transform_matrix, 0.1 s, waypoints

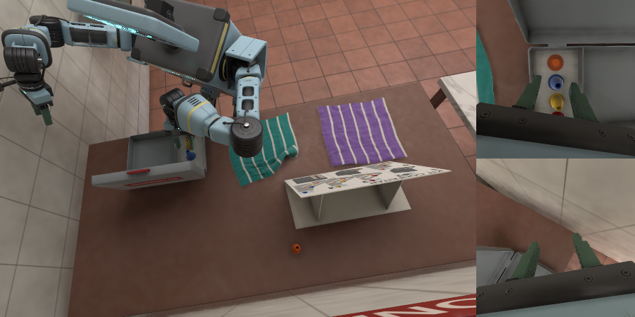R 569 -283 1159, 43 -18 -89, -26 -96 8, 55. L 392 118 933, 33 11 -94, 33 -95 0, 47. Base. Camera 693 618 1816, -34 -28 -90, -44 89 -11
right matrix: 0.867 -0.256 0.427 0.569 -0.194 -0.964 -0.183 -0.283 0.459 0.075 -0.885 1.159; gripper: 0.055
left matrix: 0.888 0.326 0.326 0.392 0.306 -0.945 0.111 0.118 0.344 0.001 -0.939 0.933; gripper: 0.047
base: 0.000 0.000 0.000

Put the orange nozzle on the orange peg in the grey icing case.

right matrix: 0.871 -0.248 0.423 0.569 -0.189 -0.966 -0.178 -0.280 0.453 0.075 -0.888 1.159
left matrix: 0.888 0.326 0.325 0.393 0.307 -0.945 0.109 0.119 0.343 0.003 -0.939 0.932
base: 0.002 0.013 0.042
